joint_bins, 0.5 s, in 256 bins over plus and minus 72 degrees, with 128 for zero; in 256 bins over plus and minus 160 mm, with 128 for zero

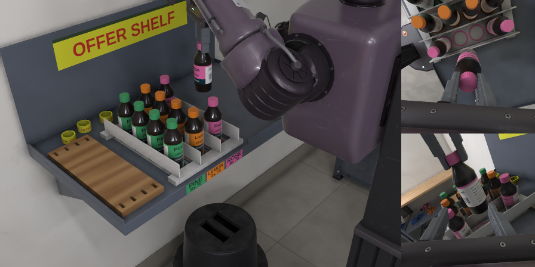R joints 93 77 -122 117 5 33 -91, 465 -112 185, 26 95 -19, 88 -31 -36, 64. L joints 129 -1 -117 79 -71 44 54, 498 -36 256, 0 0 -100, 91 -40 0, 26. Torso joints 770. Base. Camera -313 784 743, 59 -58 -56, -71 -70 -2

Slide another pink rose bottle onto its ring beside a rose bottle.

153 134 139 129 62 121 201 134 127 130 122 123 128 130 212 37 128 128 128 128
